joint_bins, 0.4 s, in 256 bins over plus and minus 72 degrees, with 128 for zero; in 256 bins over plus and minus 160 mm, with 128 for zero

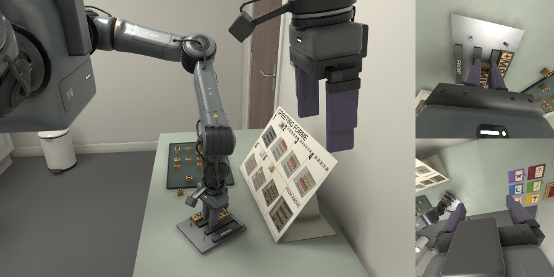R joints -26 141 33 97 -70 37 134, 512 -358 532, 15 -1 -99, -1 -100 1, 94. L joints 81 -1 -128 82 -58 -1 -152, 384 27 45, -7 11 -99, -53 84 13, 21. Torso joints 699. Base. Camera 348 -714 697, 4 89 -45, 100 -6 -2

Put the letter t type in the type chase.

128 128 128 128 128 128 128 255 128 137 127 138 140 116 126 33 128 128 128 128
